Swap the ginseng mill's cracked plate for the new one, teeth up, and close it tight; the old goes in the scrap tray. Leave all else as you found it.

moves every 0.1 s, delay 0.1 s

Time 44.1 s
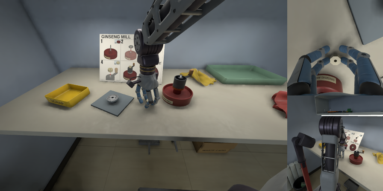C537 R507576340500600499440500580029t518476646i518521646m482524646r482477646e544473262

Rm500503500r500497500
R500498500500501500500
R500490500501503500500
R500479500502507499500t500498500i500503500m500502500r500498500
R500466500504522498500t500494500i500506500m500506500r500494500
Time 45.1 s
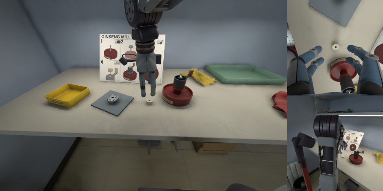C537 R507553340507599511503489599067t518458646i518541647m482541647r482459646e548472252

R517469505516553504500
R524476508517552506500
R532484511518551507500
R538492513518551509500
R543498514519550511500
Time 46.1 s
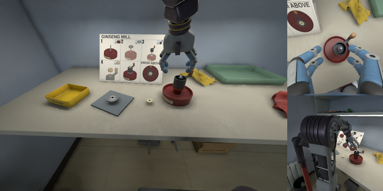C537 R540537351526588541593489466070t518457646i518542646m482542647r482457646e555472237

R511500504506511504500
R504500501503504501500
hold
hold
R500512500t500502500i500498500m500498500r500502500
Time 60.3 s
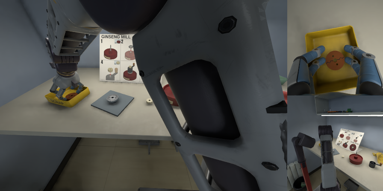C537 R405573354452585523544500590053t518465646i518534646m482535646r482464646e505490283

Rt500498500m500505500
Ri500502500
R500501500500501500500m500503501r500498500
R500499500
R500491500
R501481500
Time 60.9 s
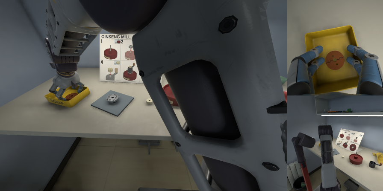C537 R405573354453585524545500589062t518461646i518539646m482540647r482461646e505490283

R505468499m500498500
R512463498500501500500t500498500i500502500m500500499r500498500
R527471495500502500500t500496500i500504500m500502499r500497500
R542485493500503500500m500502500
R551495492500503500500
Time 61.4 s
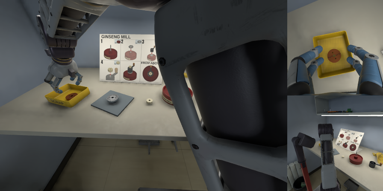C537 R411559353453585525546500589065t518459646i518540646m482541646r482459646e511485279

R553498491
R553500491500502500500
R553500490500503500500
R552500490
R552500491499502499500
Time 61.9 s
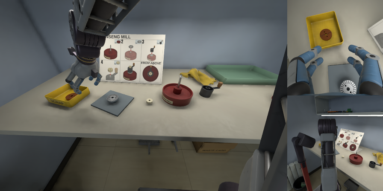C537 R438558349453584527550500586069t518457646i518543646m482543647r482457646e530476267

R549502492499503499500
R545503492500503499500
R533506494
R520508496500501499500
R508507499
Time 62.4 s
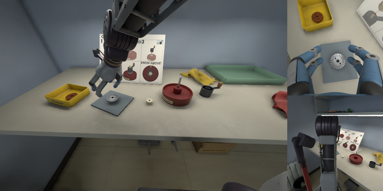C537 R461559345454584529554500584069t518457646i518543646m482543647r482457646e543472256

hold
R500500500
hold
R500501500
R499506502
R498512504t500502500i500498500m500498500r500502500
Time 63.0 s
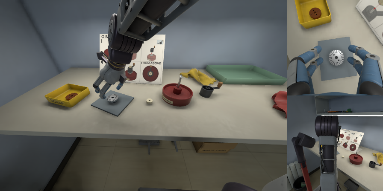C537 R463560344455585529554500584069t518457646i518543646m482543647r482457646e544472256

R498517504t500504500i500495500m500495500r500505500
R499519502t500501500i500499500m500499500r500501500
R500517501t500502500i500498500m500498500r500502500
R500513500t500506499i500492499m500492499r500508499
R500507500t500503500i500497500m500497500r500503500
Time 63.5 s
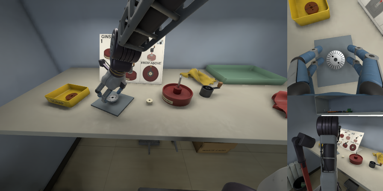C537 R462568346455585529554500584064t518460646i518540646m482540647r482460646e541473260

Rt500505500i500495500m500495500r500505500
Rt500506501i500494501m500494501r500506501
Rt500510500i500491500m500490500r500509500
Rt500501500i500499500m500497499r500502500
Rt500501499i500496499m500492498r500507498
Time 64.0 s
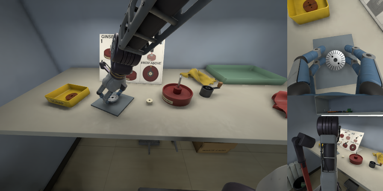C537 R462570346455585529554500584048t518468647i518532647m482535647r482466647e540473260

Rt500503499i500492498m500487497r500512497
Rt500506499i500490498m500486497r500514497
Rt500504499m500486497
R500496500i500497499
R500489500500502500500
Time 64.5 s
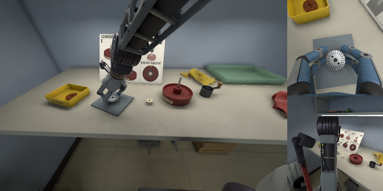C537 R462570346455585529554500584031t518475645i518521645m482534646r482467646e540473260

R500476501499505500500t500498500i500502500m500489498r500510498
R500464501497509498500t500499500i500501500m500487497r500512497
R504455502497514497500t500501500r500513497
R511451503497518497500t500501500i500499500m500486497
R522453505497521497500
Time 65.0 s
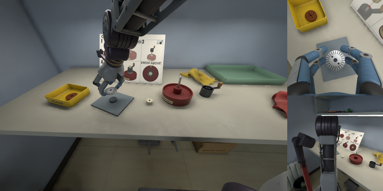C537 R463557346461586531564501577032t518474645i518522644m482534646r482467646e543472256

R533459506497523497500
R543471507498523497500
R550483507499521498500
R554493507499519498500
R556498507500518498500
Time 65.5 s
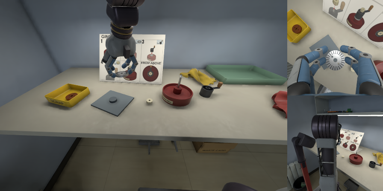C537 R481539349477589539588501548030t518475645i518521644m482534646r482467646e550471248

R556500507501517498500
R556500506501517499500
R556501507502517499500
R555501507502517499500
R555501506503517499500
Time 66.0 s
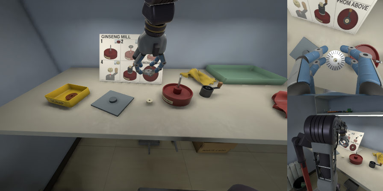C537 R510538353492589545598500519030t518475645i518521644m482534646r482467646e554472239

R556501506503517500500
R555501505504517500500
R552501505504516500500
R543502504503513499500
R530505503503510499500
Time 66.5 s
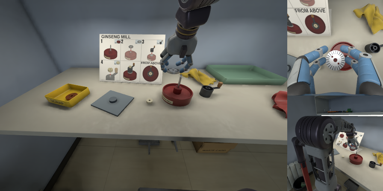C537 R539539356505586551599500489030t518475645i518521644m482534646r482467646e554472233

R516505502502507500500
R507503500
hold
hold
hold
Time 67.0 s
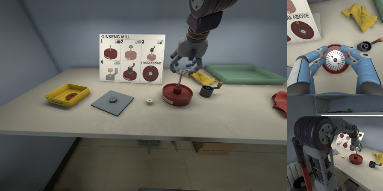C537 R547540357511585552598501479030t518475645i518521644m482534646r482467646e554472232

R499504500
R499509499500499500500
R499512499
R500512499
R500513500
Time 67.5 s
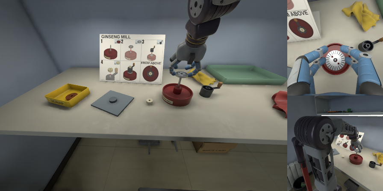C537 R547544357510585552598500480030t518475645i518521644m482534646r482467646e554472232

R500515500
R500522500
R500527500
R500526499
R500519499
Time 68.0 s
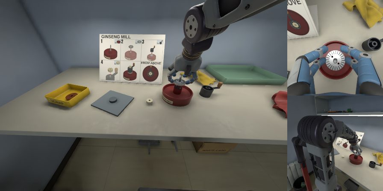C537 R547555357510585552598500480030t518475645i518521644m482534646r482467646e553472235

R500513499
R500510500m500487498r500513498
R500506500t500496501i500505501m500492499r500508499
Rt500489501i500514502m500501500r500498500
Rt500485501i500520502m500507500r500492500
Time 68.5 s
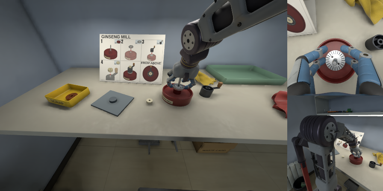C537 R547560357510585552598501480034t518473645i518523645m482534646r482467646e553472237

Rt500488501m500508500r500491500
Rm500508500
Ri500504500m500504500
R500499500t500499500m500501500r500499500
R500491500t500498500i500502500m500501500r500499500
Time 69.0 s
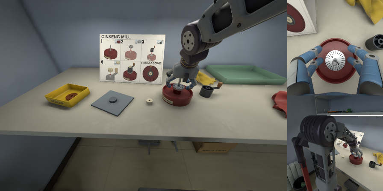C537 R547560357510585552598500480066t518459647i518541646m482543646r482458646e553472237

R500480500
R500465500
R502456501500502501500
R513457502499508501500
R527466504498514501500
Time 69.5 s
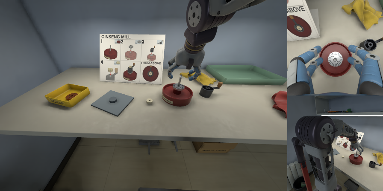C537 R547548357510585552598501479069t518457647i518542646m482543646r482457646e553472233

R541481506497517500500
R550495507498517500500
R554504507499518500500
R554505507500518499500
R551514506500520498500
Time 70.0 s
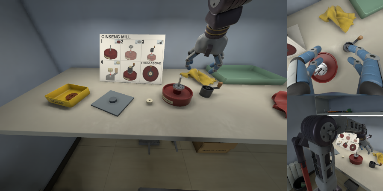C537 R571539360524587544587501450069t518457647i518542646m482543646r482457646e551472238

R545524503500522498500
R531535500501521498500
R517541497502519497500
R504536496502514497500
R499525497501509498500
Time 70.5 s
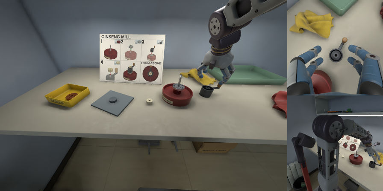C537 R588554360540585534565500424069t518457647i518542646m482543646r482457646e552471248

R498512498
hold
hold
hold
R500509500t500504500i500497500m500496500r500504500
R500519500i500494500m500494500r500506500
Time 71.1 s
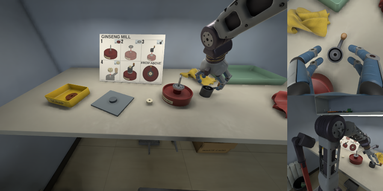C537 R588559359542585532561500420069t518457647i518542646m482543646r482457646e552472251

R500527501t500512498i500483498m500483498r500517498
R500529500t500502500i500498500m500499500r500501500
R500525500t500502500i500500501m500500501r500500501
R500518500t500500501i500500501m500500501r500500501
R500509500500501500500t500505500i500495500m500495500r500505500
